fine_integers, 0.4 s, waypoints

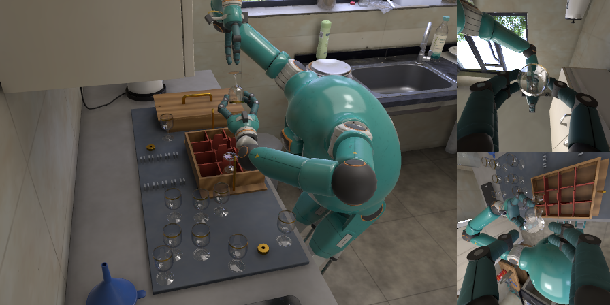R 355 -38 372, 5 51 -86, -7 -86 -51, 47, tips 0 -33 146, 12 32 146, -12 32 147. L 364 29 271, -8 -97 24, 100 -7 4, 39, tips 0 28 145, 12 -27 147, -12 -28 147. Base. Camera 658 1084 828, -21 -80 -57, -97 24 2
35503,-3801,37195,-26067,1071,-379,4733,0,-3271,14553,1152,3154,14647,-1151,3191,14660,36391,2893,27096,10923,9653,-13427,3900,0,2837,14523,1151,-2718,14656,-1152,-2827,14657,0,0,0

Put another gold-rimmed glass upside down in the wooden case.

35449,-3836,37218,-26078,1091,-377,4764,0,-3238,14556,1152,3051,14645,-1152,3217,14661,36491,2457,27096,10669,9805,-13838,2488,0,1871,14280,1152,-1979,14496,-1152,-2106,14492,17,2,0
